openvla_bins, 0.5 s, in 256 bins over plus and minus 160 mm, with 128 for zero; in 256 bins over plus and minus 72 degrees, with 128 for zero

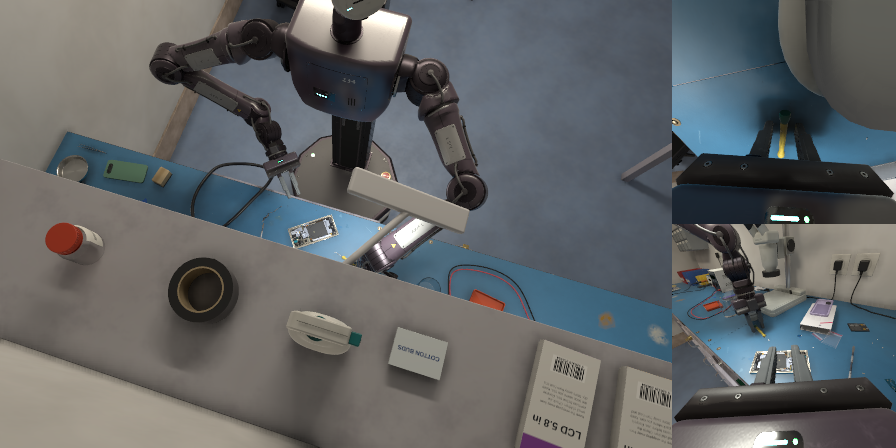R -138 -99 1397, 37 93 6, -92 38 -12, 20. L 73 142 1465, -19 16 97, -55 80 -24, 31. Base. Camera 1459, 0 -28 -96

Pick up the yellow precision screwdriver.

128 128 128 128 128 128 46 129 128 129 128 128 128 2 128 128 128
